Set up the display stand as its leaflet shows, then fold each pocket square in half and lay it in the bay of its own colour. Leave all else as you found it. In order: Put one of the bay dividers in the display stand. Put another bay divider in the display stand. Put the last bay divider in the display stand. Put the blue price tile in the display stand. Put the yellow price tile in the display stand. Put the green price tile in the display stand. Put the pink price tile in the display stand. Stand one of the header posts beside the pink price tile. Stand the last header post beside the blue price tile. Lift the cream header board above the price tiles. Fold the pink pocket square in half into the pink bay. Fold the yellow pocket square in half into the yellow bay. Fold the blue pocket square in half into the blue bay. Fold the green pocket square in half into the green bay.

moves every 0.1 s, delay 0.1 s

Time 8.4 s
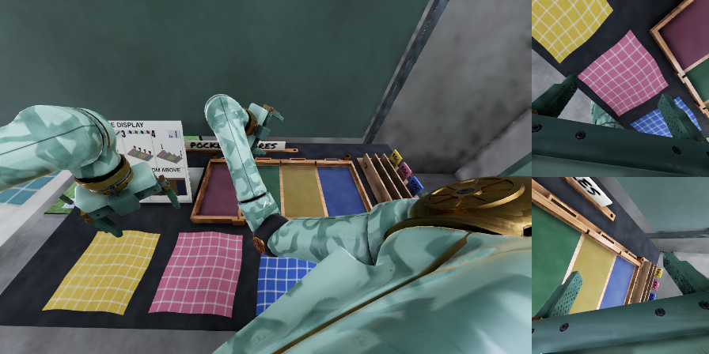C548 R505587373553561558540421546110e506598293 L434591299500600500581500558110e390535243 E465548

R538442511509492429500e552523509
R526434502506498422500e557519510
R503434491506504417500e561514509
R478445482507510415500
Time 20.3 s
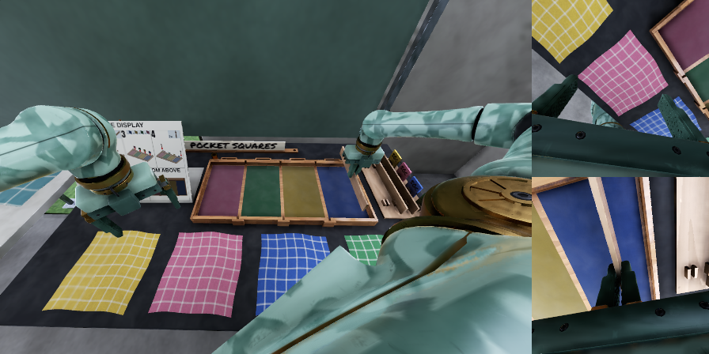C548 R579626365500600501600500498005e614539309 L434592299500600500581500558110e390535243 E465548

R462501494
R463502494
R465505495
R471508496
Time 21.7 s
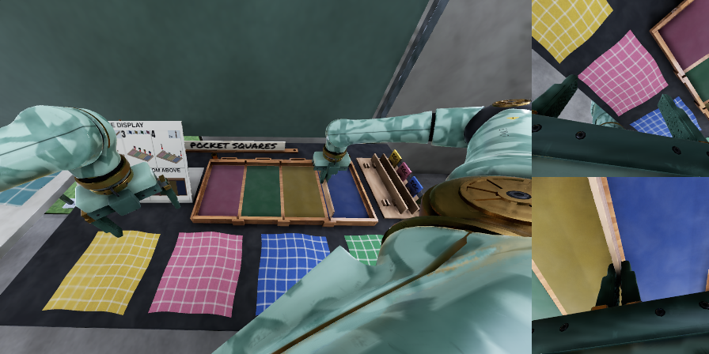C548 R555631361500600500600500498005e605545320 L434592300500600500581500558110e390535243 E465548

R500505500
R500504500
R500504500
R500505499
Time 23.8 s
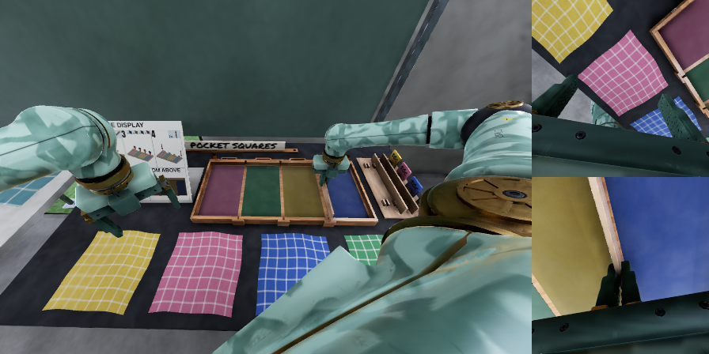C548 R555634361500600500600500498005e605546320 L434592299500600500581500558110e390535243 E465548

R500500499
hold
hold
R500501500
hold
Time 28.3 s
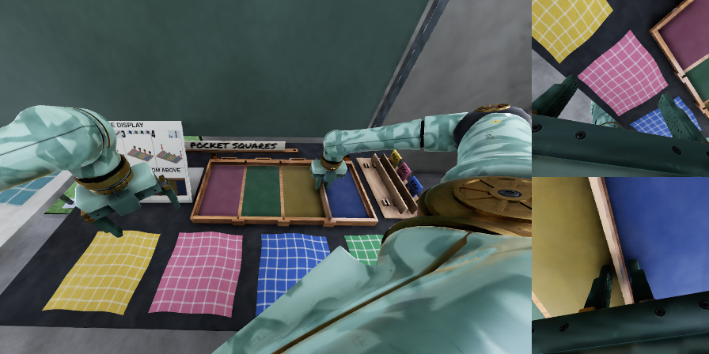C548 R555639361500600501600500497024e603548321 L434592299500600500581500558110e390535243 E465548

hold
hold
R500496500
R500491500
R500484500
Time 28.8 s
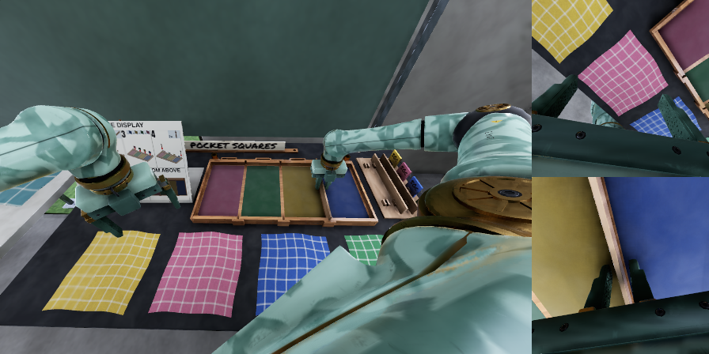C548 R555639361500600500600500497024e603548321 L434592299500600500581500558110e390535243 E465548

R502478499
R507476500
R514477502
R525485503
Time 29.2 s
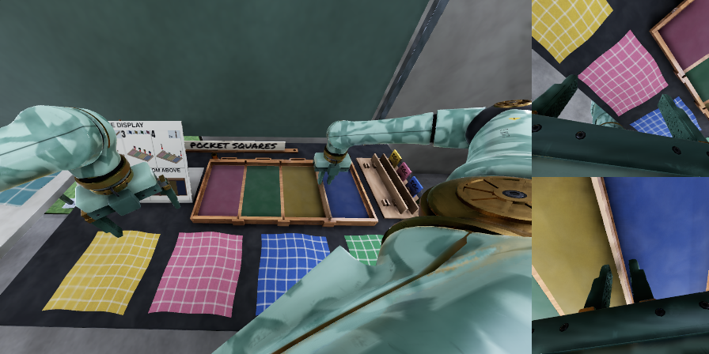C548 R556630361500600501600500497024e606545319 L434592300500600500581500558110e390535243 E465548

R533492504
R537497504499500500500
R539498504
R539499504
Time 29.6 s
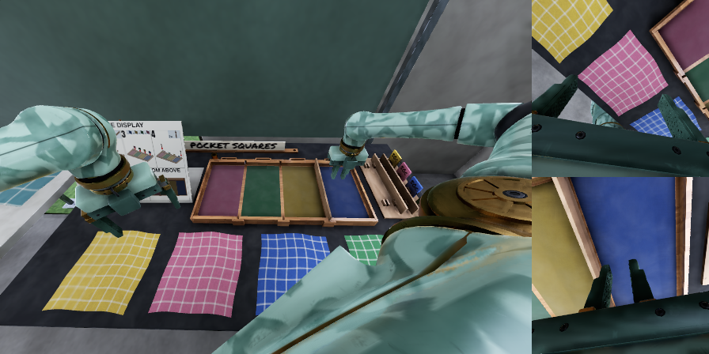C548 R569626363500600500600500497024e611540313 L434592300500600500581500558110e390535243 E465548

R540499505
R540498505
R539498504
R539498504500500500500
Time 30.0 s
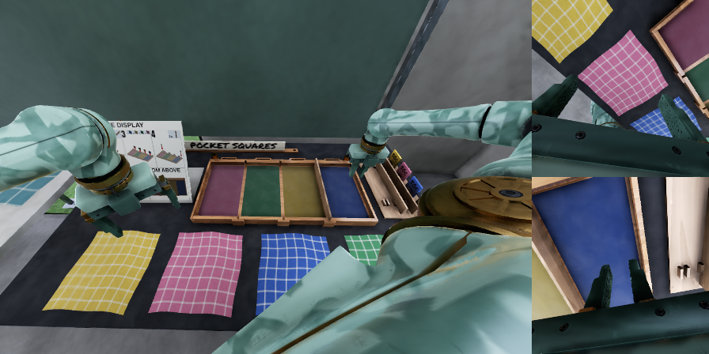C548 R587625365500600500600500497024e615537308 L434592299500600500581500558110e390535243 E465548

R540498505
R540498505
R539499505e503503496
R538501505
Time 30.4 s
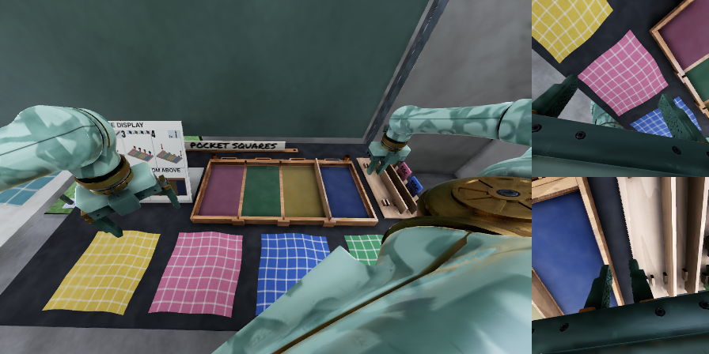C548 R602624367500600500600500497024e617535305 L434592300500600500581500558110e390535243 E465548

R535503505500500500500
R529507504
R522509503
R514508502
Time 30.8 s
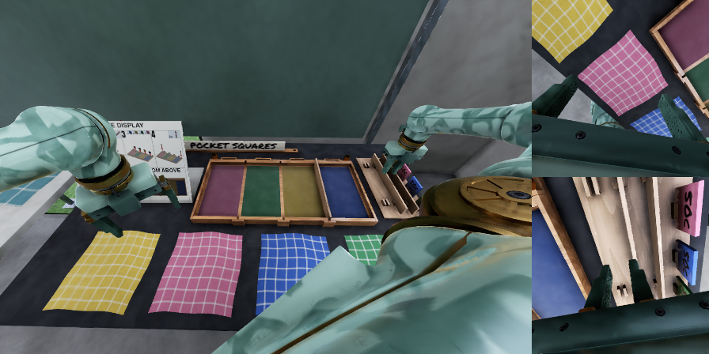C548 R619626370499600500600501497024e616538306 L434592300500600500581500558110e389535243 E465548

R507506501
R503503500
hold
R500499500
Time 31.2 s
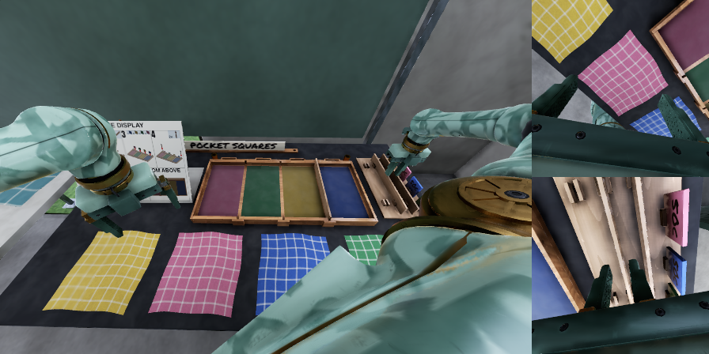C548 R623629370500600500600500497024e615539308 L434592300500600500581500558110e390535243 E465548

hold
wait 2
R500506500
R500514500
R500518500
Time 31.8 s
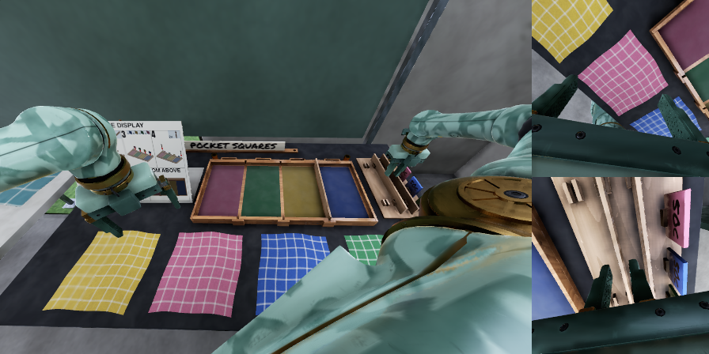C548 R623631371500600501600500497024e615539308 L434592300500600500581500558110e390535243 E465548

R500520499
R500519499
R500515499
R501508500
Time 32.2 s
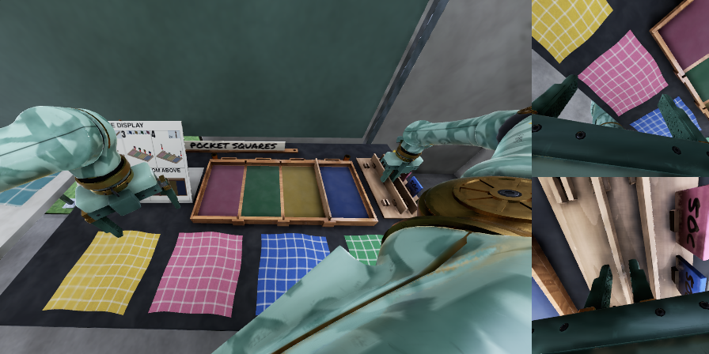C548 R624639370500600500600500497024e612543312 L434592300500600500581500558110e390535243 E465548

R500502500
hold
hold
hold
R500499500500500500476
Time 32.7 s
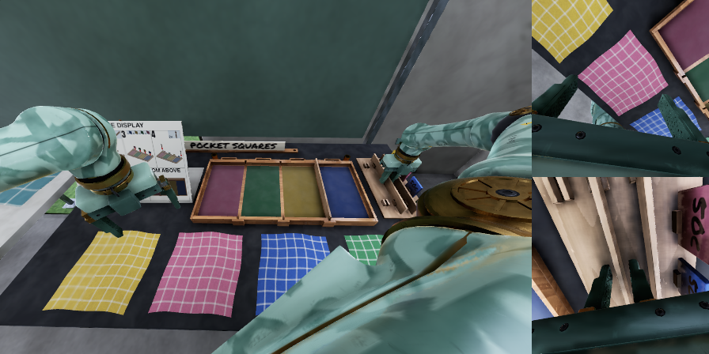C548 R624641370500600501600500497024e611544313 L434592300500600500581500558110e390535243 E465548

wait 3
R500500499
hold
hold
R500497500
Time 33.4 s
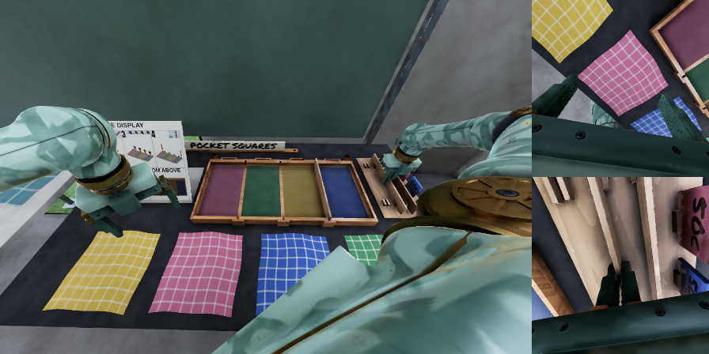C548 R624641370500600501600500497005e611543313 L434592300500600500581500558110e390535243 E465548

R500493500
R500488499
R500482499
R500476500
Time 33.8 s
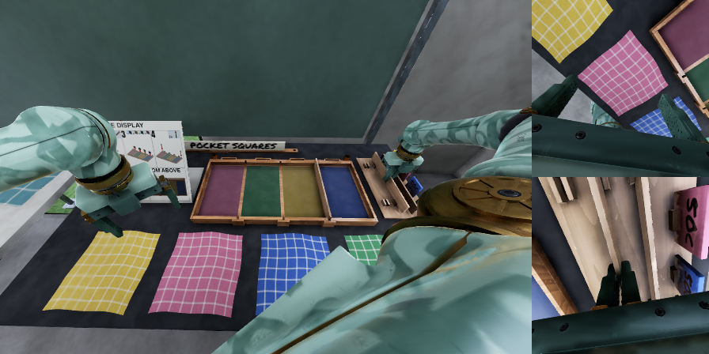C548 R624637370500600501600500497005e612542312 L434592300500600500581500558110e390535243 E465548

R497473499
R489476498
R479481497
R468489496
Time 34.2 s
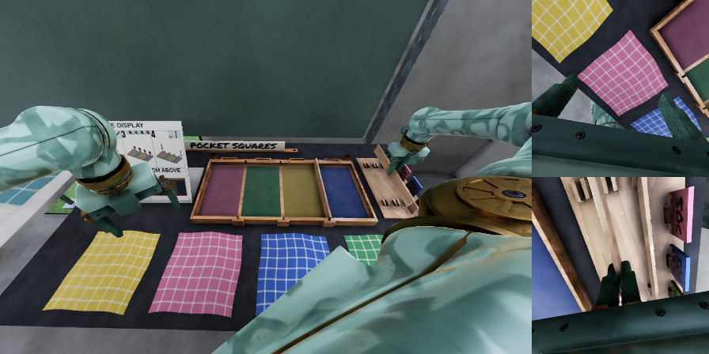C548 R620627370500600501600500497005e616538307 L434592300500600500581500558110e389535243 E465548

R461495495
R459497494
R458498494
R458498495
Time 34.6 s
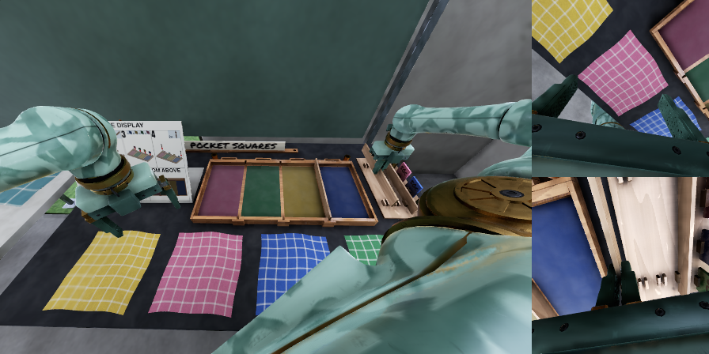C548 R603624368500600500600500497005e617536305 L434592300500600500581500558110e390535243 E465548

R458499496500500500500
R458500496
R458500497
R458500497
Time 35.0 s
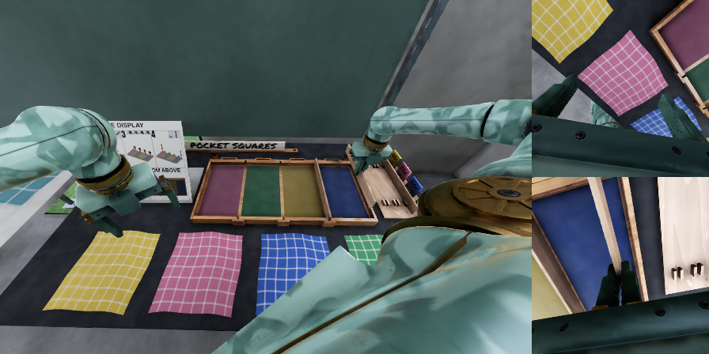C548 R585624366500600500600500497005e615537308 L434592300500600500581500558110e390535243 E465548

R458500497
R458500497
R458499497
R458500497
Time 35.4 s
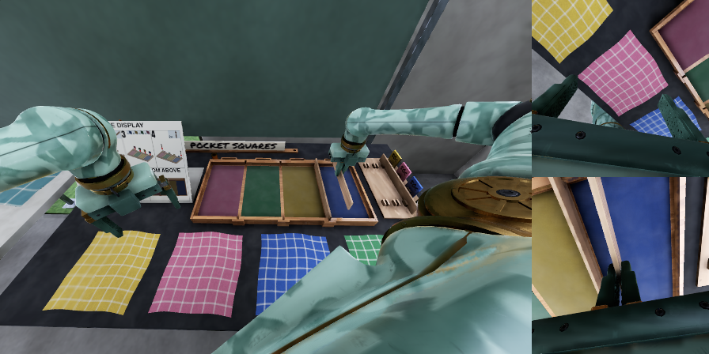C548 R566625365500600500600500497005e610541314 L434592300500600500581500558110e390535243 E465548

R458500497501500501500
R458500497
R458499497e479508519
R458500498
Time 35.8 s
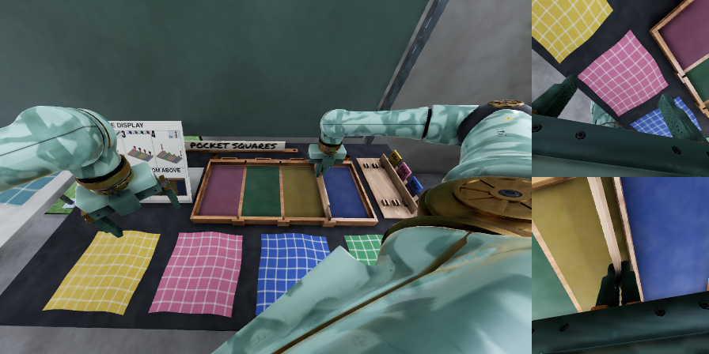C548 R550625363500600500600500497005e603546321 L434592300500600500581500558110e390535243 E465548

R458500498
R459501496
R461502497
R466506498
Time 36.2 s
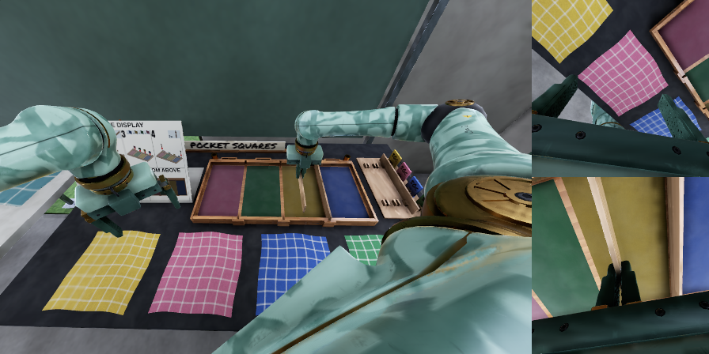C548 R529625362500600500600500497005e592550329 L434591299500600500581500558110e390535243 E465548

R472510499501500500500
R479512499
R485512499
R490508499
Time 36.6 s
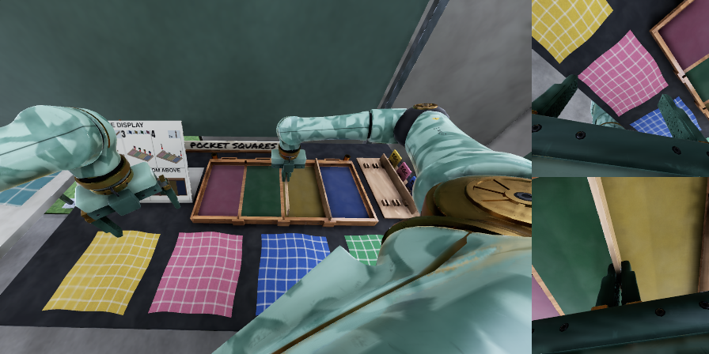C548 R518630362500600500600500497005e582554334 L434591299500600500581500558110e390535243 E465548

R494504499
R498502500
hold
hold
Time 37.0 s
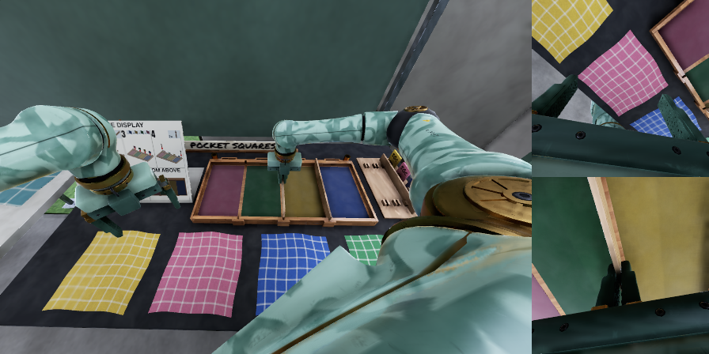C548 R516632362500600500600500497005e579556335 L434591299500600500581500558110e390535243 E465548

hold
R500499499
hold
R500501498
R500502498
R500503498
R500504499
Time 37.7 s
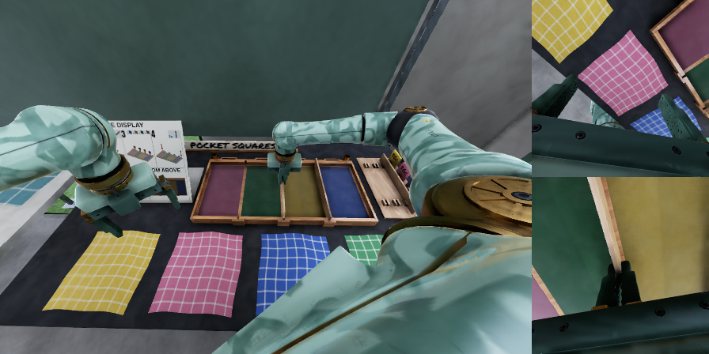C548 R516633361500600500600500497005e579556335 L434592299500600500581500558110e390535243 E465548

R500504499
R500504499500499500500
R501504500
R501505500
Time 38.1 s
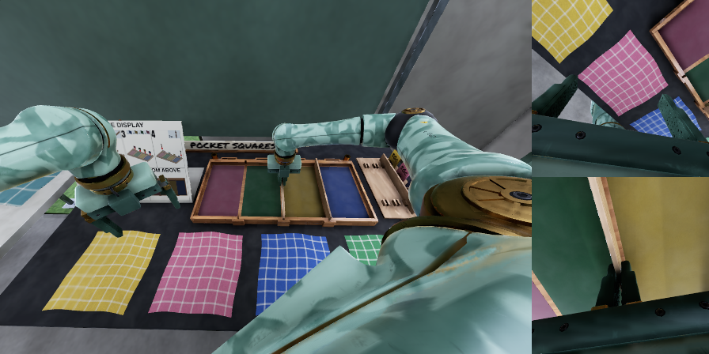C548 R515635361500600499600500498005e579557335 L434592300500600500581500558110e390535243 E465548

R500499500500500500500
hold
hold
R501500499
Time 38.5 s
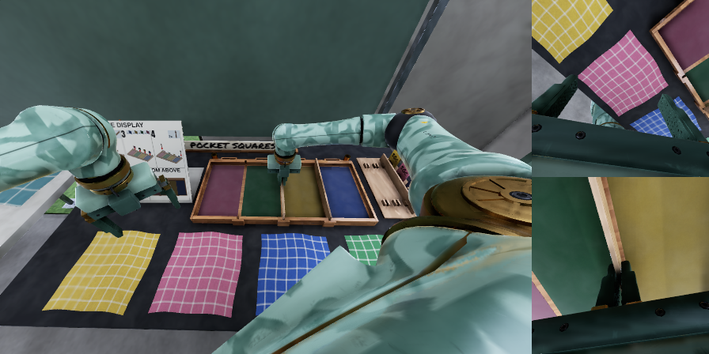C548 R515635361500600500600500498005e579557335 L434592299500600500581500558110e390535243 E465548

hold
hold
hold
R500501499
hold
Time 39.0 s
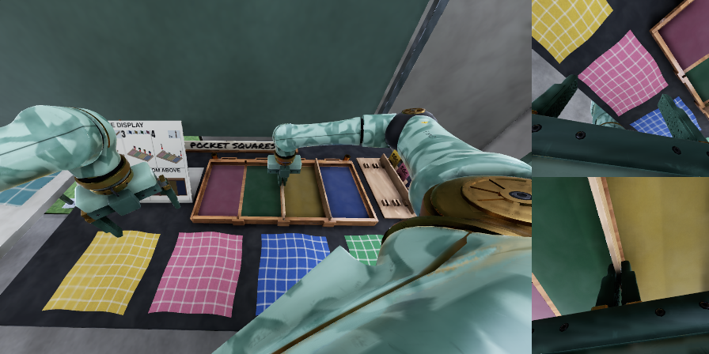C548 R516635361500600500600500498005e579557335 L434591299500600500581500558110e390535243 E465548

R500501499500500500500
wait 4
R501500500
hold
hold
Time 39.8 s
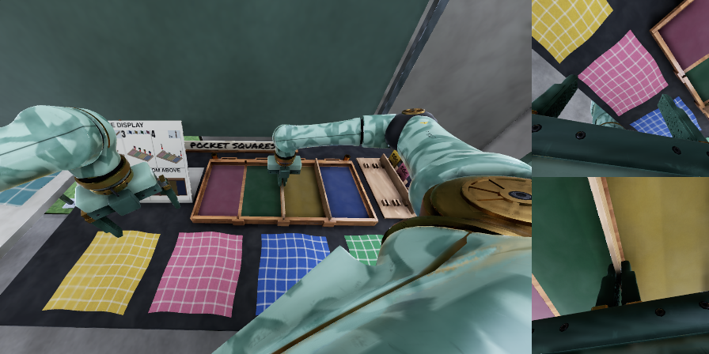C548 R516635361500600501600500498005e579557335 L434592300500600500581500558110e390535243 E465548

hold
R501500499499501500500
hold
R500500500
hold
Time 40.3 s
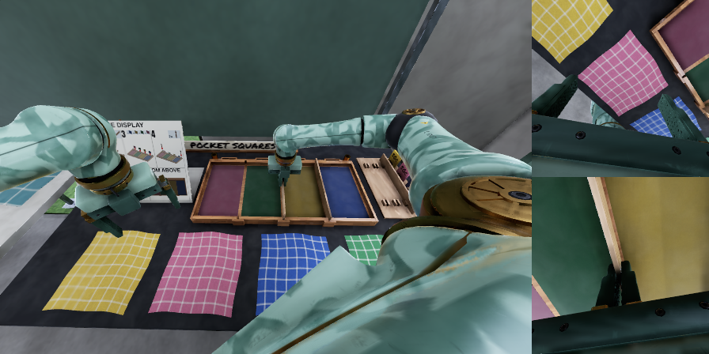C548 R516635361499600500600501497005e579557335 L434592299500600500581500558110e390535243 E465548

hold
hold
hold
R500499499
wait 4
R500502499
R500503499
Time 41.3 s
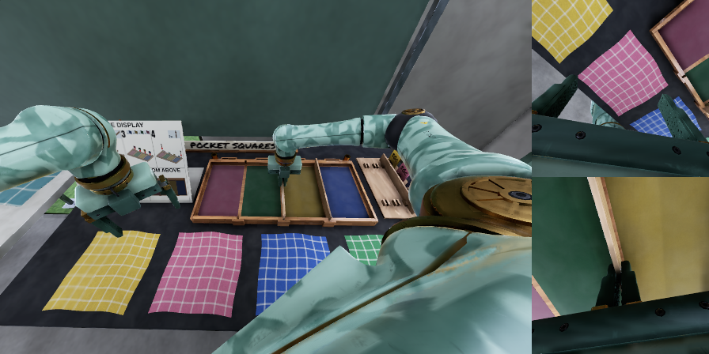C548 R516635361499600500600501497005e579557335 L434591299500600500581500558110e390535243 E465548

R500504500
R500504500
R500504499
R501503499
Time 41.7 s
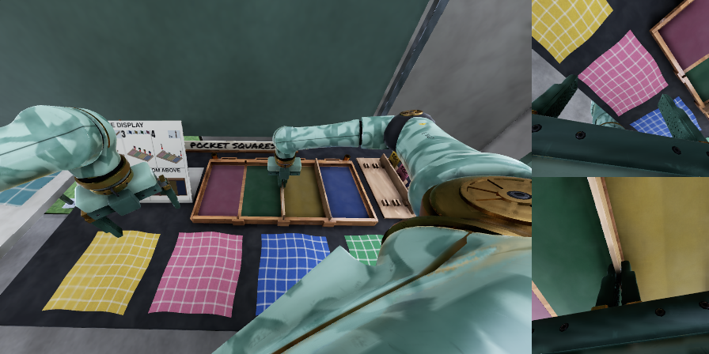C548 R516637361499600500600501497005e579558335 L434592299500600500581500558110e390535243 E465548

R501503500
R500504500
R500504500
R500504500
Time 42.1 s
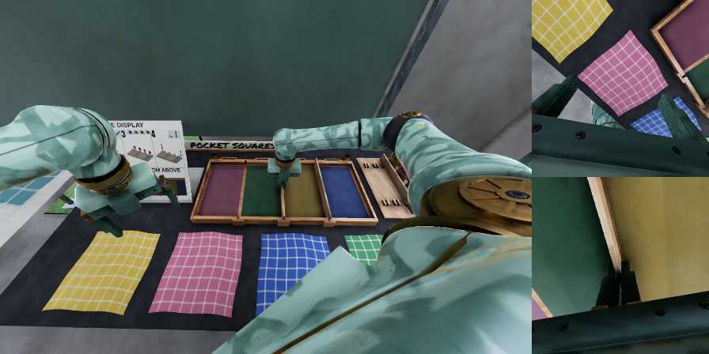C548 R516639361500600500600500497005e578559335 L434591299500600500581500558110e390535243 E465548

R500503499
R500504499
hold
R500500500
hold
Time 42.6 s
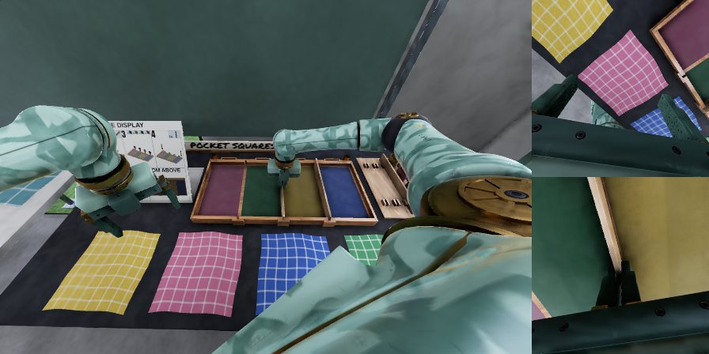C548 R516640361499600500600501497005e578559335 L434592300500600500581500558110e390535243 E465548

hold
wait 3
R500500499501500500516
hold
hold
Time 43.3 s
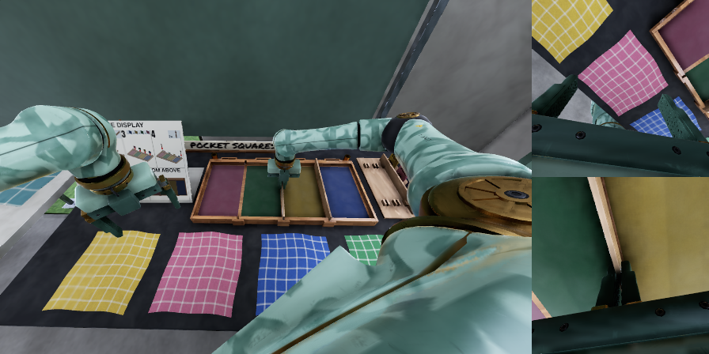C548 R516640361499600500600501497009e578559335 L434591299500600500581500558110e390535243 E465548

hold
hold
hold
R500497499
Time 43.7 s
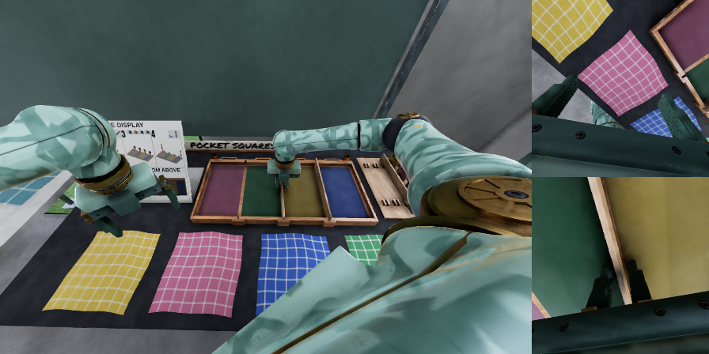C548 R516640361500600500600500497021e578559335 L434591299500600500581500558110e390535243 E465548

R500494499
R500489500
R501484500
R501479500
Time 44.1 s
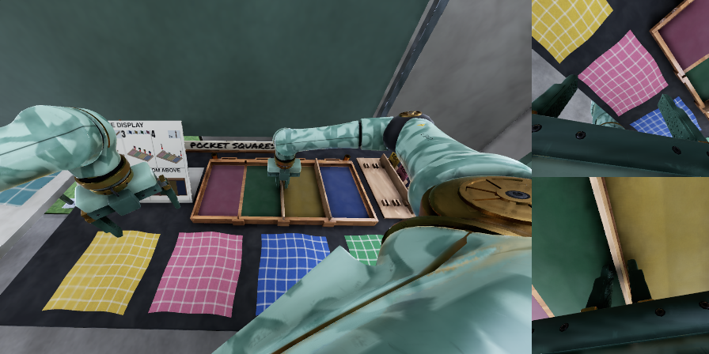C548 R516637361499600501600501497021e579558335 L434591299500600500581500558110e390535243 E465548

R501475500
R507475500
R515477500
R526486501
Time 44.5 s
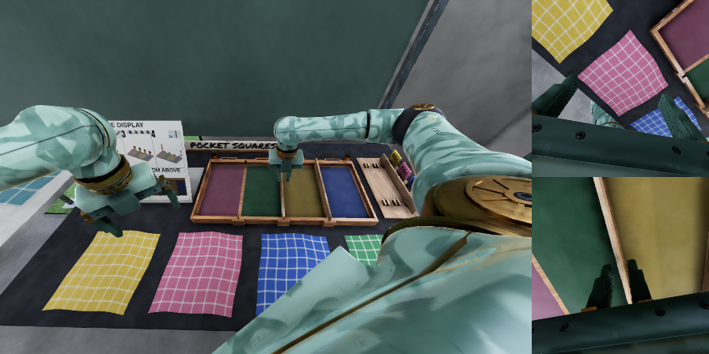C548 R517627361499600501600501497021e582554334 L434592299500600500581500558110e390535243 E465548

R536494502
R541499502499500499500
R542500502
R542500502
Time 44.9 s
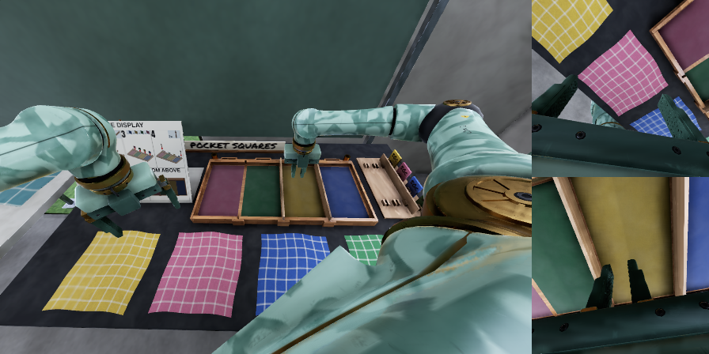C548 R531623362500600500600500497021e593550329 L434591299500600500581500558110e389535243 E465548

R541499502
R542499502
R542500502
R542500503
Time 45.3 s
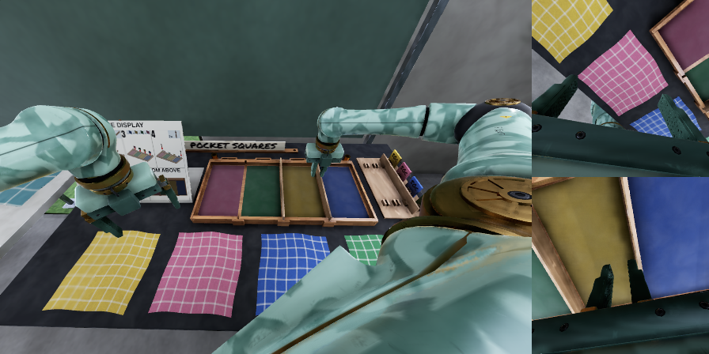C548 R547623363500600500600500497021e604545321 L434591299500600500581500558110e390535243 E465548

R542499503
R542499502
R541500502499500500500
R541500502
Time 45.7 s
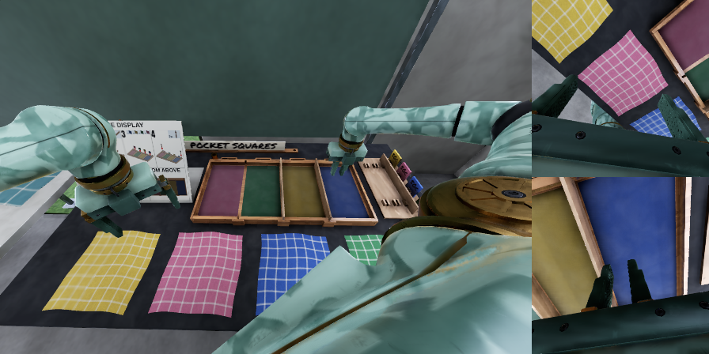C548 R566623364500600501600500497021e611540313 L434591299500600500581500558110e390535243 E465548

R542499502
R542499502
R542499502
R541499502e506497491
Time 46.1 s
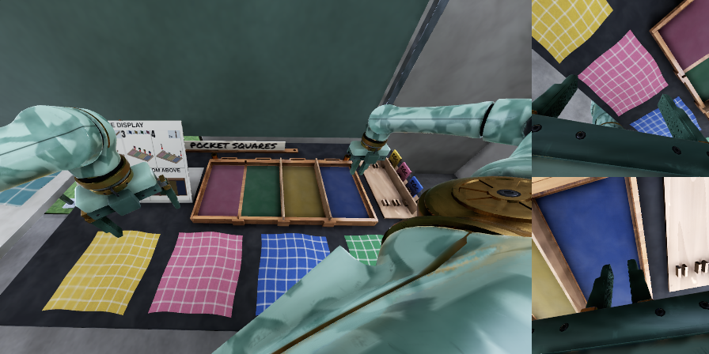C548 R587623366500600500600500497021e615537307 L434591299500600500581500558110e390535243 E465548

R541500502e505499492
R541500503500500500500e504500493
R542499502
R542499502
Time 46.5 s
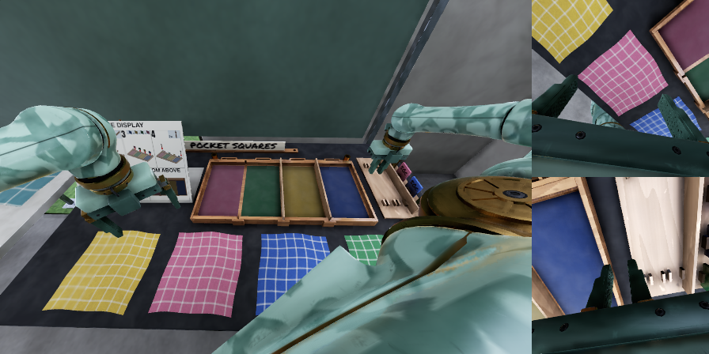C548 R605623367500600500600500497021e617536304 L434592300500600500581500558110e390535243 E465548

R541500502
R539502503
R536504504500500500500
R528509504
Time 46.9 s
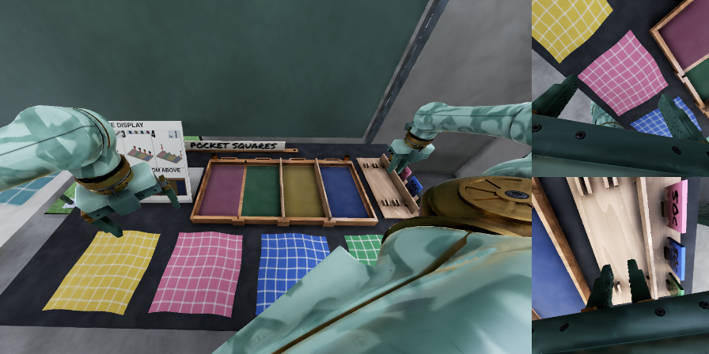C548 R623623368500600500600500497021e617536304 L434592300500600500581500558110e390535243 E465548

R520513503
R513514502
R508512501
R503509500
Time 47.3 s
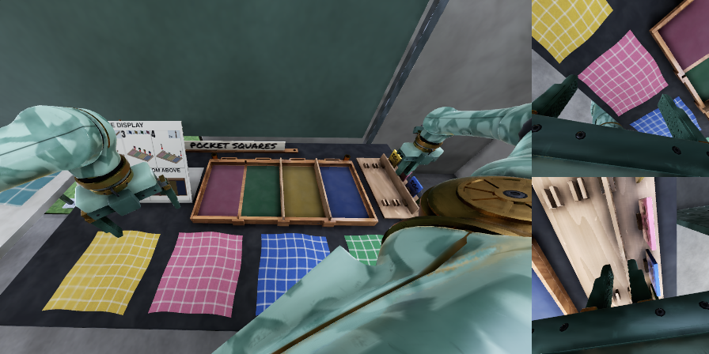C548 R633628370499600500600501497021e615540308 L434592299500600500581500558110e390535243 E465548

R500506500
hold
hold
hold
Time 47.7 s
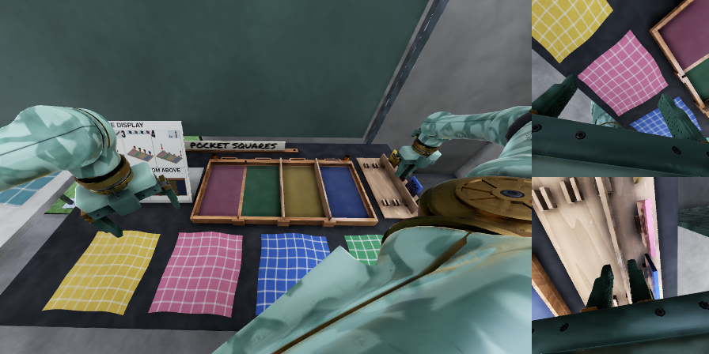C548 R634631370500600500600500497021e613541310 L434592299500600500581500558110e390535243 E465548

R500505499
R500510499
R500514500
R500516500
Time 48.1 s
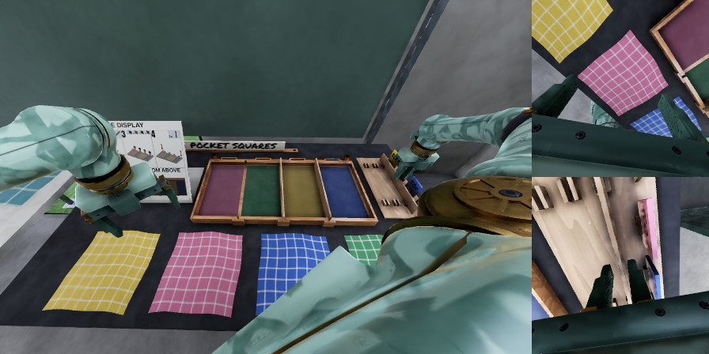C548 R634634370500600501600500497021e613542311 L434592300500600500581500558110e390535243 E465548

R501515500
R501512499
R500506500
hold
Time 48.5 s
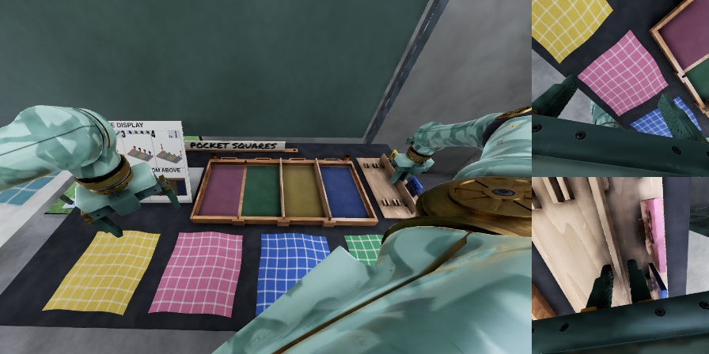C548 R634640370500600500600500497021e610545314 L434592299500600500581500558110e390535243 E465548

hold
R500500499500500500479
hold
hold
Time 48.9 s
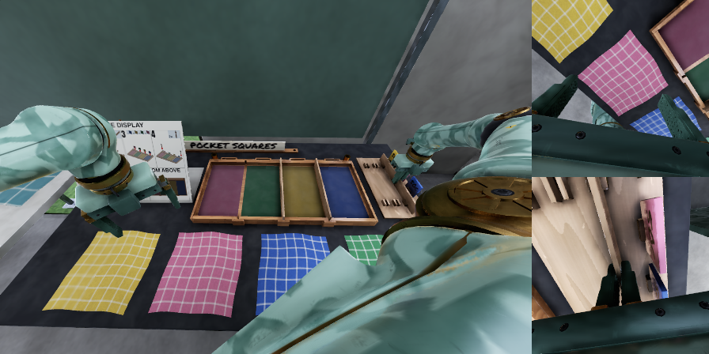C548 R634641370500600501600500497005e610546315 L434592300500600500581500558110e390535243 E465548

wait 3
R500497500
R500495500
R500490499
R500486499
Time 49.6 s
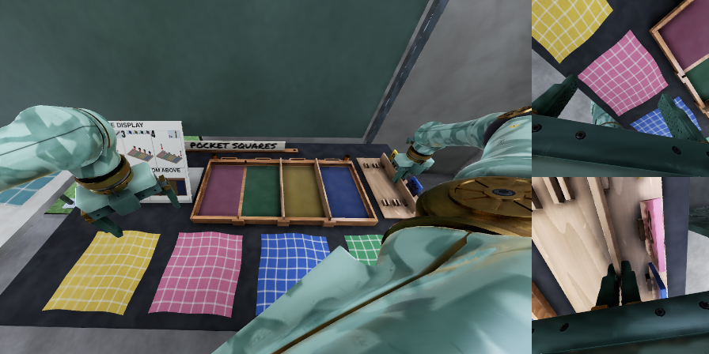C548 R634639370500600500600500497005e610545314 L434592299500600500581500558110e390535243 E465548

R500481500
R500477500
R497474499
R491474499
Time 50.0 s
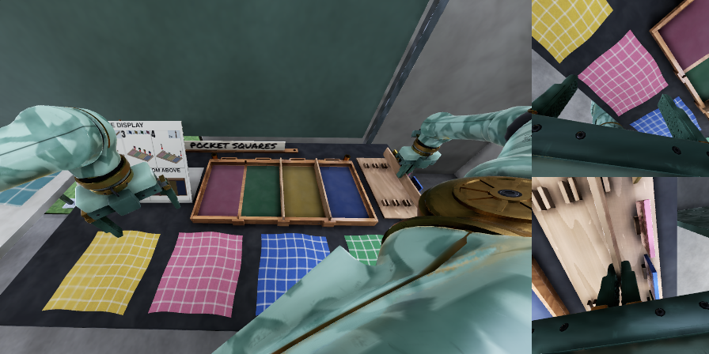C548 R634630370500600501600500497005e613541310 L434592299500600500581500558110e390535243 E465548

R480480498
R468488496
R461493496e506497490
R457495495e504499493
